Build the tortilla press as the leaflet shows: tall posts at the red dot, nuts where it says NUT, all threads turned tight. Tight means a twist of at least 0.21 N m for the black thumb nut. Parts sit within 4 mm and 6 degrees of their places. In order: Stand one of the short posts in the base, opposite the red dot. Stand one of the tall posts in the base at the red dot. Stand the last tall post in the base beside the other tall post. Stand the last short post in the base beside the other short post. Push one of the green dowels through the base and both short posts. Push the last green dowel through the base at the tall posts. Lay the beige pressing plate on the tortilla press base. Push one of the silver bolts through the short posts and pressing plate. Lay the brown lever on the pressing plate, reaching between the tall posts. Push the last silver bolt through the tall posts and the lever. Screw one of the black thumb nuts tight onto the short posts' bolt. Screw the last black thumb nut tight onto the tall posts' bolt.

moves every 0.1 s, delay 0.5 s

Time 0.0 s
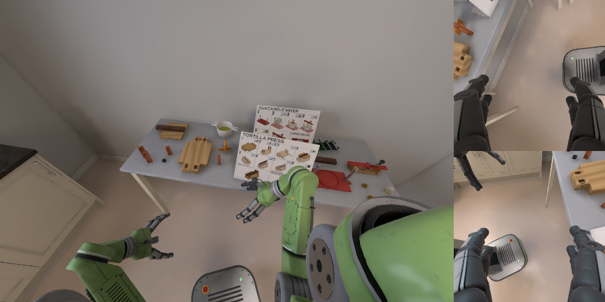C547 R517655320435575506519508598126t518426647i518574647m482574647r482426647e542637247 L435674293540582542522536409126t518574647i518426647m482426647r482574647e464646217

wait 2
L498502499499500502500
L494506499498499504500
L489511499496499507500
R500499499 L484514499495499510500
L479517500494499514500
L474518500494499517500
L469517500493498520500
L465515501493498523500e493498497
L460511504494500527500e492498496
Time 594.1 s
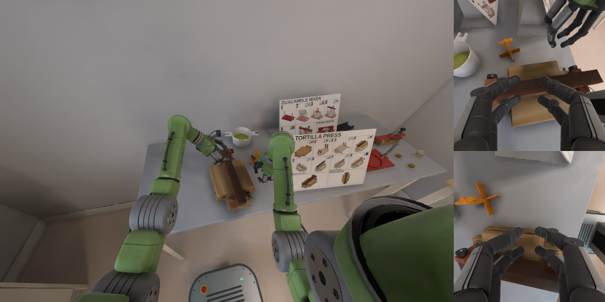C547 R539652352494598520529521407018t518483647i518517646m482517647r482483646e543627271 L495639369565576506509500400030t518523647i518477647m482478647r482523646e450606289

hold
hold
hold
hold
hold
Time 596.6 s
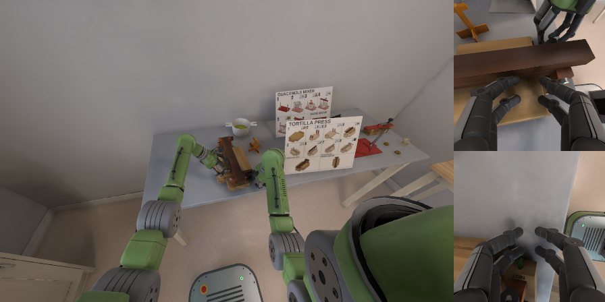C547 R540680360494598520526521406018t518483647i518517646m482517647r482483646e544638273 L495664370564577506509501400030t518523647i518477647m482478646r482523646e450616289

R499499500 Lr500500502
hold
hold
R499500500 Lm500498501
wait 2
R495498500
R490497499500500499500
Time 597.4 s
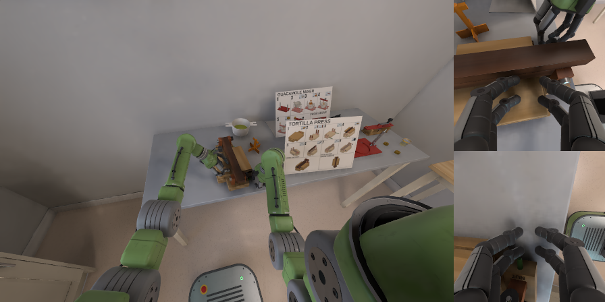C547 R540680361494598520526521406018t518483647i518517646m482517647r482483646e543638274 L495664371564577506509500400030t518523647i518477647m482477646r482523646e450615290

R489498498
R490499498 Lm500497501
hold
R498500499
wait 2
R505493501 L498498498
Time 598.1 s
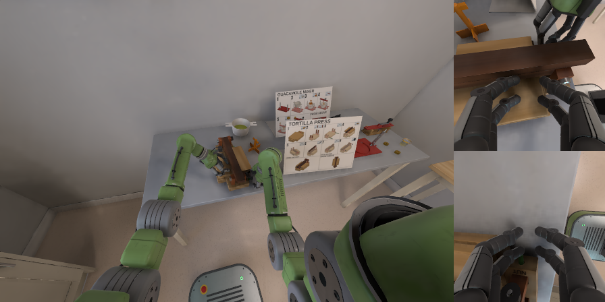C547 R537679361495598520526521406018t518483647i518517646m482517647r482483646e543638274 L495664371564577506509500400030t518523647i518477647m482478646r482523646e450615290

R509484502 L497488498
R511472502 L496474496r500502501
R513461500 L495463490m500501500r500500499
R523455497 L493458477m500502499
R534454496 L490457466
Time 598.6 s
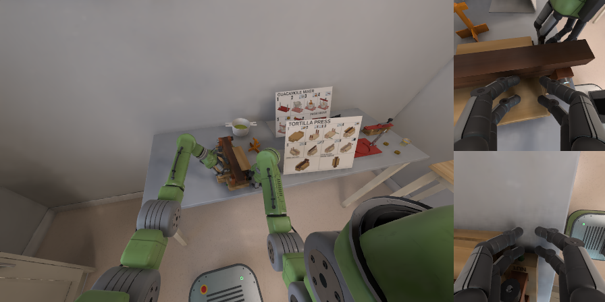C547 R536679360495598520526521406018t518483647i518517646m482517647r482483646e542638273 L495664371564577506509500400030t518523647i518477647m482477646r482523647e450615290

R537458496499500500500 L490460463
R533464497 L491465467
R525474498 L493475476e497496486
R516483499 L495484484
R507492499 L497492492
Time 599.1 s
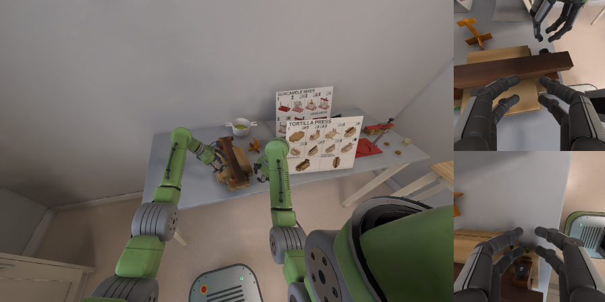C547 R543664360495598520526521406018t518483647i518517646m482517647r482483646e544632276 L493651365564577506509501400030t518523647i518477647m482476647r482523647e450612284

R502497499
hold
L500499498
hold
hold
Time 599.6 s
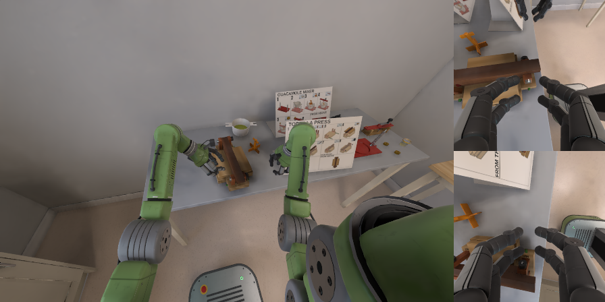C547 R558648360494598520526520406018t518483647i518517646m482517647r482483646e549623281 L489636352564577507510501400030t518523647i518477647m482477646r482523647e448611274

R499499498
hold
hold
hold
hold
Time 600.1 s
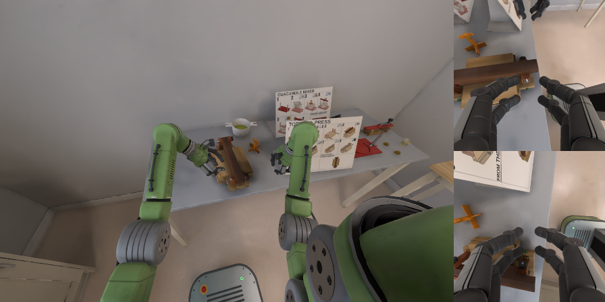C547 R559647359495598520526520406018t518483647i518517646m482517647r482483646e549622281 L489635351564577506509500400030t518523647i518477647m482477646r482523647e448610273

hold
hold
hold
hold
hold
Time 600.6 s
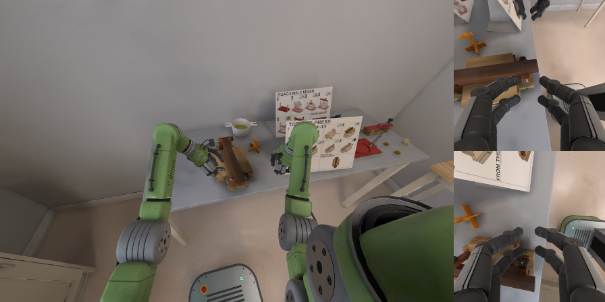C547 R559647359495598519526520406018t518483647i518517646m482517647r482483646e549622280 L489635351564577506509500400030t518523647i518477647m482477646r482523647e448610273

hold
hold
hold
hold
hold
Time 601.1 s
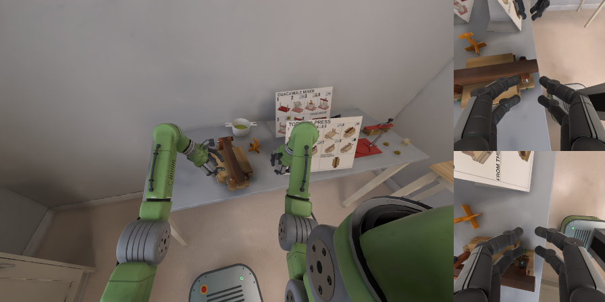C547 R559647359495598519526520406018t518483647i518517646m482517647r482483646e549622280 L489635351564577506509500400030t518523647i518477647m482477646r482523647e448610273

done
